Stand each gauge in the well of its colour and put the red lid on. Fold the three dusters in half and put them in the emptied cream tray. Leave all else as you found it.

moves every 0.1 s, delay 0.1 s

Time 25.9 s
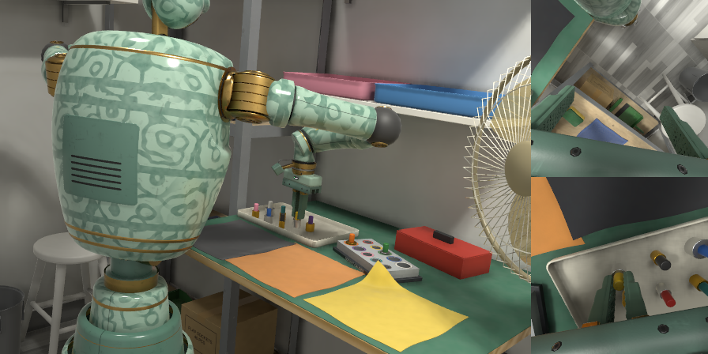C513 R533613636500600500435500576013e570538578 L418574660500600500405500532110e348519674

R513474490500502500500
R522485483500504500500
R530495477500506500500
R534499474500507500500
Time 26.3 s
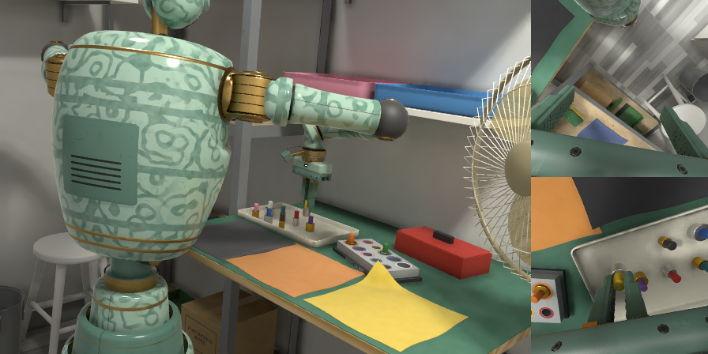C513 R542606630500600500439499580013e572533566 L418574660500600500405500532110e348519674

R535500473500507499500
R534500474500506499500
R534500474500506500500
R534499474500507500500
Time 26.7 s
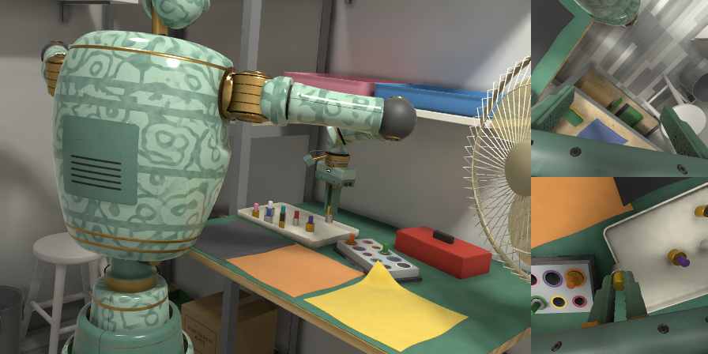C513 R557606619500600501447499585013e571531551 L418574660500600500405500532110e347519674

R534499474500507500500
R534499474500507499500
R534500474500507499500
R534500474500507500500
